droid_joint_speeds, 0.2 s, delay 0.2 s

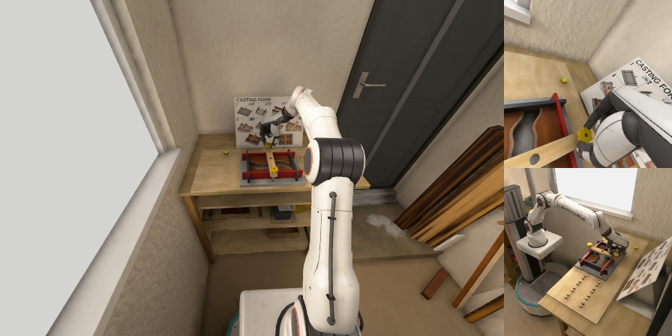R joints 7 35 61 11 73 -80, 788 33 112, -1 0 -100, 73 68 0, 13, tips 21 42 177, 22 91 179, 9 62 105, -14 57 93, -30 56 84. Torso joints 406. Camera 27 153 601, 76 -3 -65, -4 -100 0

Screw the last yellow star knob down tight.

[-0.11, -0.25, 0.39, -0.18, -0.63, 0.99, 1.00, 0.009, 0.059, -0.024, 0.009, -0.055, -0.025, 0.000, 0.000, -0.010, 0.000, 0.000, -0.010, 0.002, 0.000, -0.007, 0.000]
